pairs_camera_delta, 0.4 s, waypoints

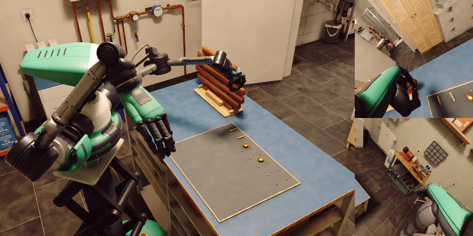R -56 48 798, 4 81 59, 69 40 -60, 96, tips 15 -12 123, 21 106 124, 4 106 125, -13 107 122, -28 104 102. L 288 -135 1599, 6 81 59, -79 40 -47, 6, tips 18 -32 107, 19 -60 108, 7 -45 64, -10 -42 57, -21 -41 52. Base. Camera 1096, -5 -81 -58

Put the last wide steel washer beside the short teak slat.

R: position x=+0 y=+0 z=+0 | L: position x=-42 y=-142 z=+79 rotation rx=-0.4 ry=-6.3 rz=-4.2 grip=-6 thumb thumb_x=+0 thumb_y=-3 thumb_z=-2 index index_x=+0 index_y=+4 index_z=-2 middle middle_x=+0 middle_y=+0 middle_z=+0 ring ring_x=+0 ring_y=+1 ring_z=+0 little little_x=+0 little_y=+0 little_z=+0 | base forward=+0 left=+0 turn_left=+0.0
